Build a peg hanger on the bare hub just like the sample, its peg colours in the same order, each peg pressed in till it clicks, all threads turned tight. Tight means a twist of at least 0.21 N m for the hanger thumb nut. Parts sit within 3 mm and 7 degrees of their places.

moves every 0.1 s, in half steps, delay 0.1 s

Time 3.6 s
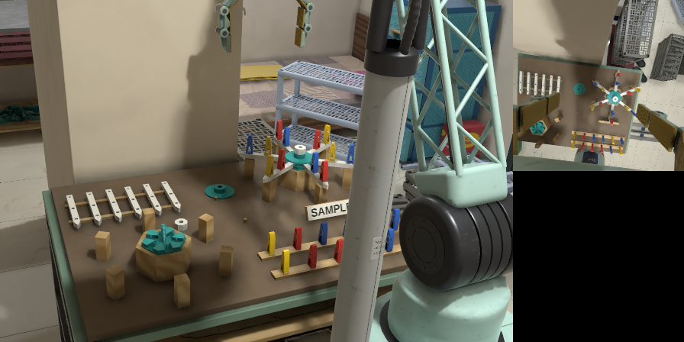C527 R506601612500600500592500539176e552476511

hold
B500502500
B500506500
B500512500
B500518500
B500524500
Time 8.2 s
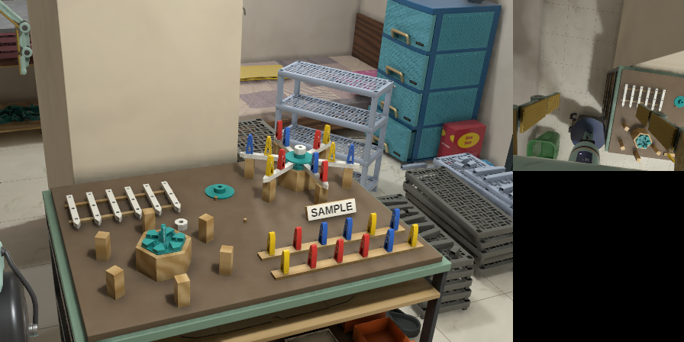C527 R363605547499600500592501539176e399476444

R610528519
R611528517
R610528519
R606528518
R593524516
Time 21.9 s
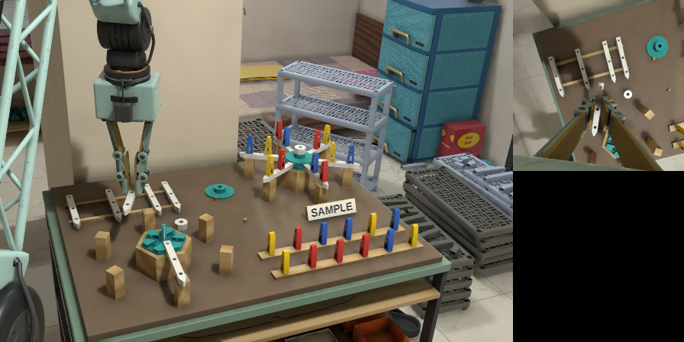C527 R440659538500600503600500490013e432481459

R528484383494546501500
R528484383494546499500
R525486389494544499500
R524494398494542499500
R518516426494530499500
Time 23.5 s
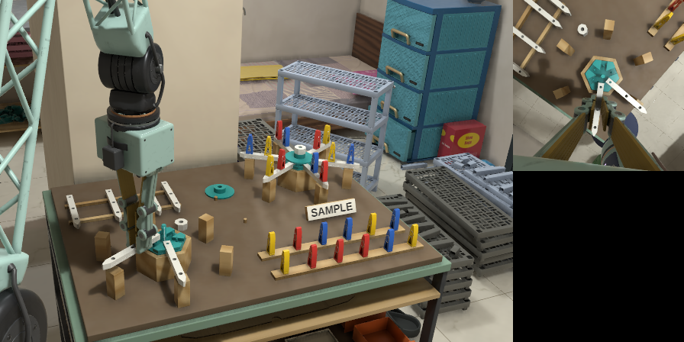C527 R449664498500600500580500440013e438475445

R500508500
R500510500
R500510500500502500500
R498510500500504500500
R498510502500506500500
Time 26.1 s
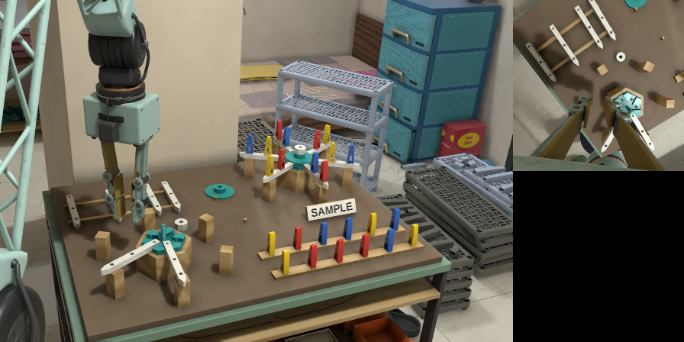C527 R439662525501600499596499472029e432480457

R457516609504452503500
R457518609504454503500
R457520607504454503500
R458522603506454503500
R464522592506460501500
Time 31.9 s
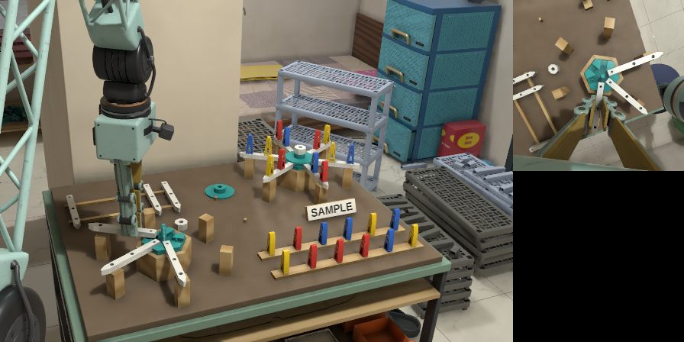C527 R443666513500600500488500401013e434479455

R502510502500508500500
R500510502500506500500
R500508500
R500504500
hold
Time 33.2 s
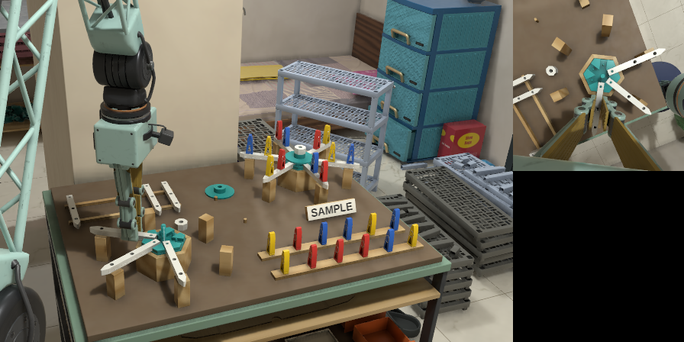C527 R443668514500600500484500401013e434480457

hold
hold
hold
hold
R500484500
R500466502
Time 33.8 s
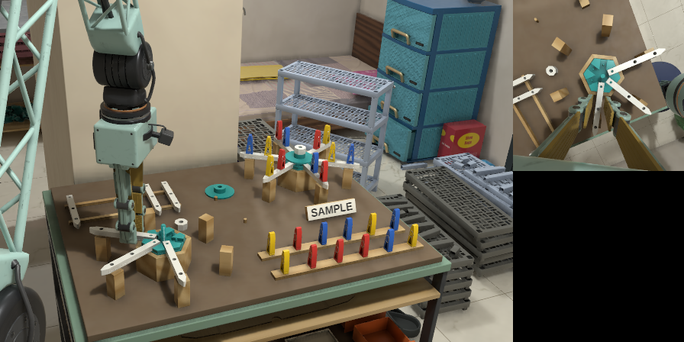C527 R443668514500600500484500401029e434480457

R501462518500484500500
R500472540500462500500
R500488565498440500500
R500502579500426500500
R500514589500418500500
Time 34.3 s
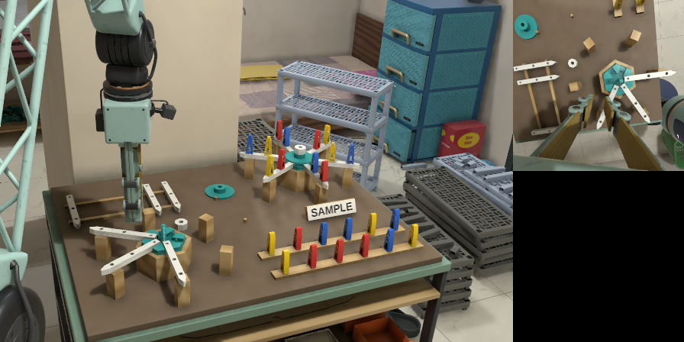C527 R443661526500600499525499403029e434481458

R498514589502416500500
R498512589502416500500
R501510587504418501500
R501512585504420501500
R499514585504420501500
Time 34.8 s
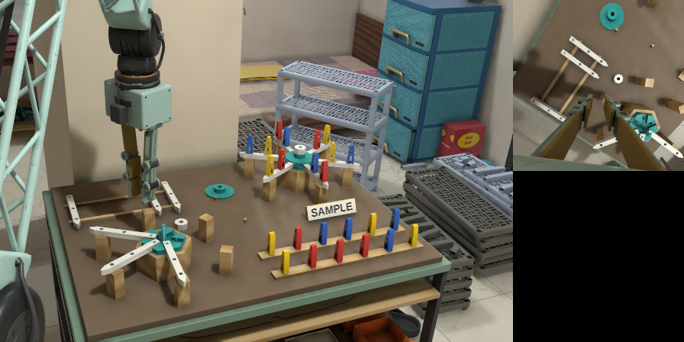C527 R442664548500600498582499443029e434489471

R499516587504420501500
R499518587504420501500
R499522583504422501500
R499520573504432501500
R499518557504446501500
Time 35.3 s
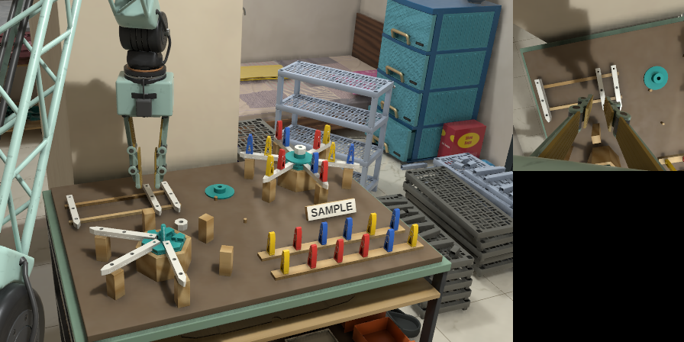C527 R442669572500600498598501520029e434503489

R500520538506464499500
R501520522506480499500
R500514510504492501500
R500510502502498500500
hold
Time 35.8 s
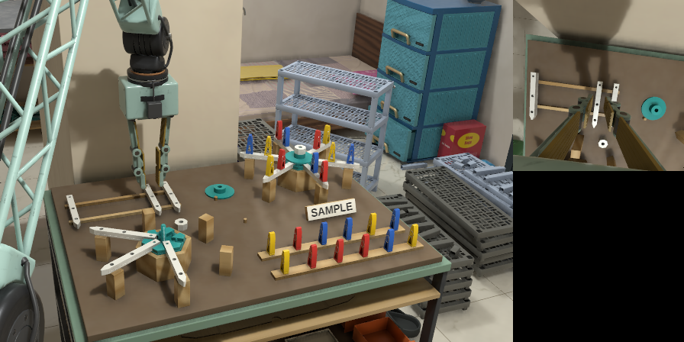C527 R442673578500600499592501539029e434507493

hold
hold
hold
R500516500
R500530500
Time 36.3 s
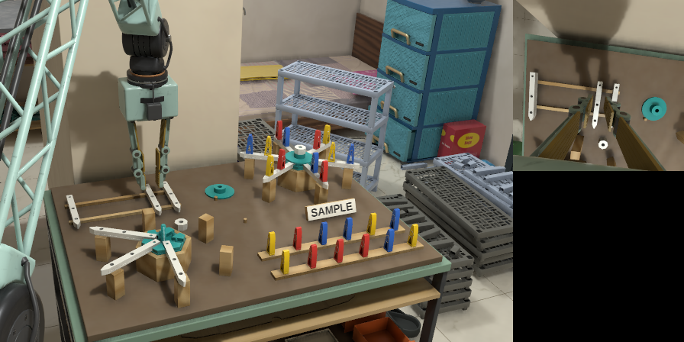C527 R442673578500600500592500539029e434507493

R500534500
R498524500
R498516500
R500512500502500500471
hold
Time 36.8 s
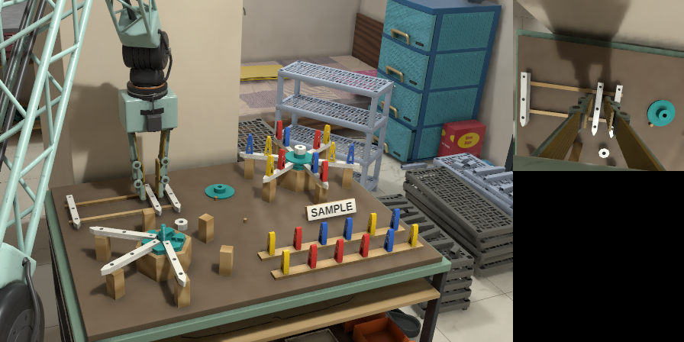C527 R442680578500600500592500539029e434510497

hold
hold
hold
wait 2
R500496500
R500490498
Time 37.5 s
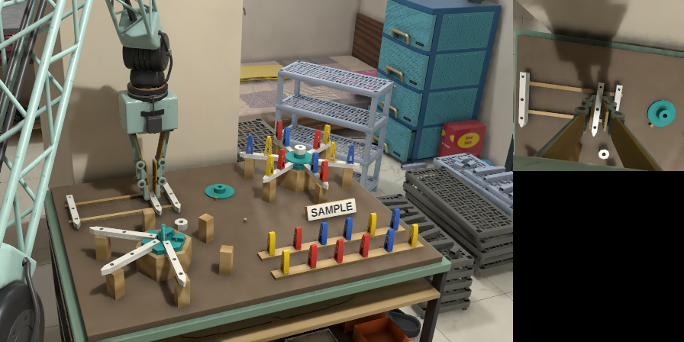C527 R442680578500600500592500539013e434510496

R500478498500502500500
R501464496500506500500
R502450486498524500500
R504444474498546500500
R508454463498564500500
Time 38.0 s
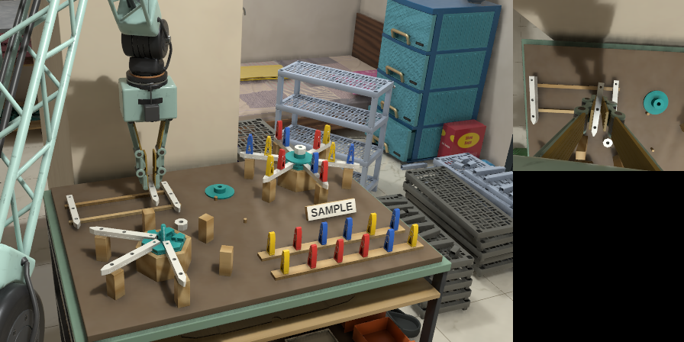C527 R442670575500600501598500520013e434503489

R509464457498576500500
R509476453498580502500
R509484453498582502500
R511490453498582500500
R511494453496582499500
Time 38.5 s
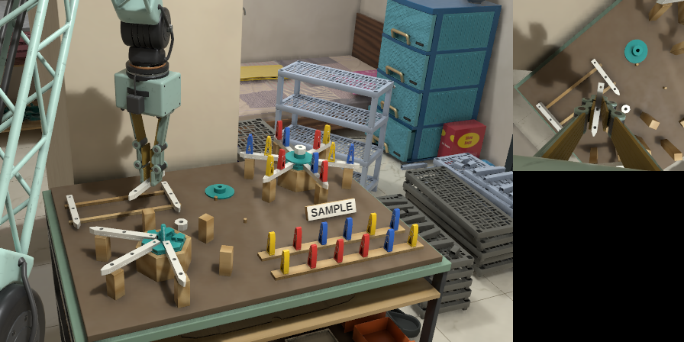C527 R445664564500600501589501454013e435496481

R511494453496582499500
R509494453498582502500
R509494453498582500500
R509494453498582500500
R509496453498582500500
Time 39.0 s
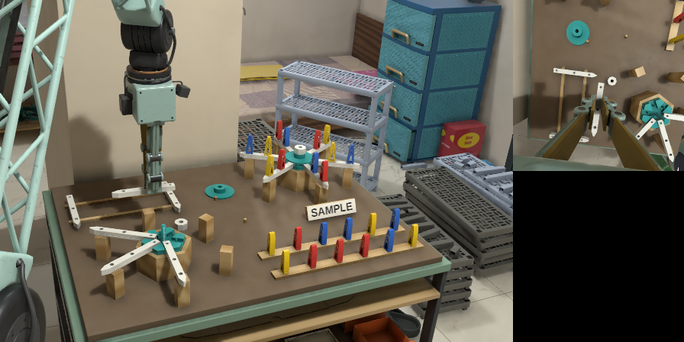C527 R448662551500600501530501405013e436490473

R509494453498582500500
R509492453498582500500
R510494451498582502500
R509494453498582502500
R509494453498582500500
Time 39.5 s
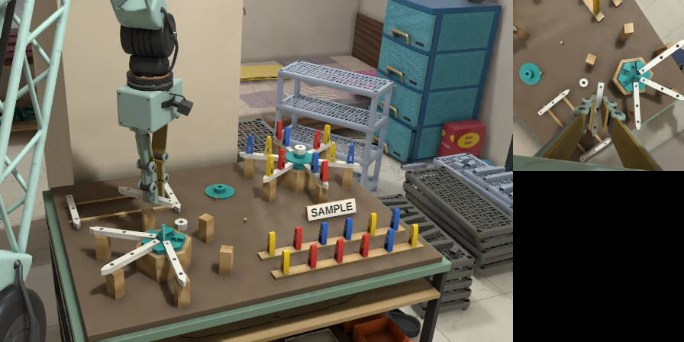C527 R451660536500600501447501415013e438484463

R509496455496580499500
R510498459498570500500
R507508469498556500500
R503516480498534500500
R502520490498516500500
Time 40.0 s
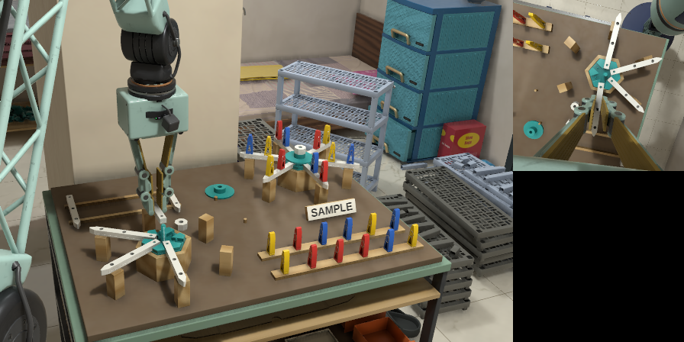C527 R453662527500600501409500458013e439481459

R501516496498506500500
R500510500
hold
hold
R500500500
R500504500
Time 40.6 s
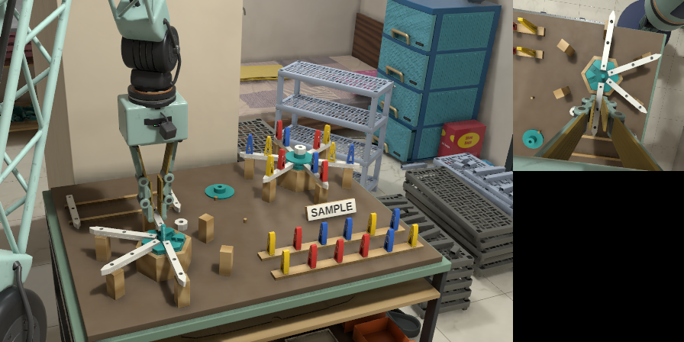C527 R453664526500600500408500461013e439483461

R500508500
R500510500
R500508500
R500508500502504500500
R502510500502508500500
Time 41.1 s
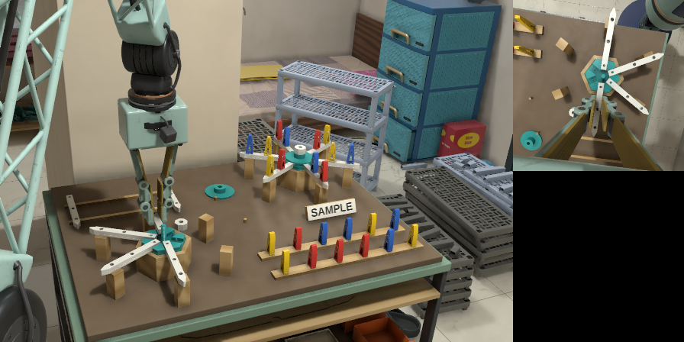C527 R453666527500600500408500461013e440483462

R502510500500506500500
R502510500
R500506500
hold
R500500500
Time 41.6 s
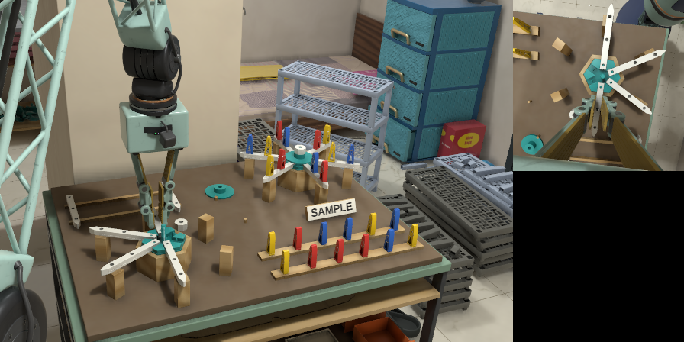C527 R453668527500600500407500464013e440484463

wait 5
R500500500500500500516
hold
hold
hold
hold
